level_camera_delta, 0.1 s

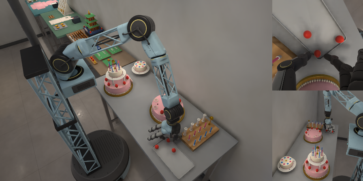R 135 1029 605, -4 100 1, -99 -4 16, 41, tips 0 -33 176, 30 124 157, 0 31 178, -30 125 157. Camera 1075, -5 69 72, 100 8 0

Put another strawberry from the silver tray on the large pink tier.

R499510500500500500501t500499500i500500500m500500500r500499500
